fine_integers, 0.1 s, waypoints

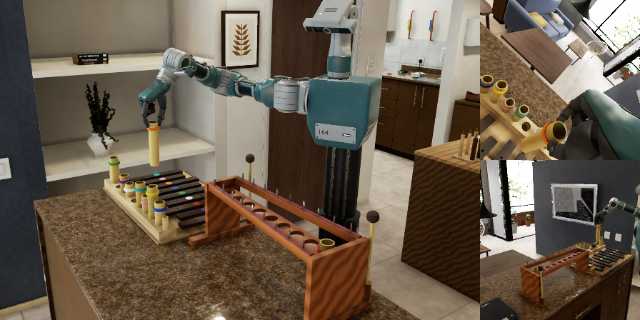R 354 -523 294, 2 -2 -100, 94 -34 2, 14, tips 15 27 124, 16 69 125, 6 45 63, -10 42 56, -22 41 51. Base. Camera 1519 430 663, -83 -45 -32, -48 88 1
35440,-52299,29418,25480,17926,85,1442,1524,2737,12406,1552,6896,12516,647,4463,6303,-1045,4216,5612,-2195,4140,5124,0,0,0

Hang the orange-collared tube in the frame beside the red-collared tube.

36897,-48780,30543,25601,17893,115,99,1617,3939,12121,1699,5663,12228,648,4471,6304,-1067,4241,5582,-2126,4052,5184,-23,17,-2
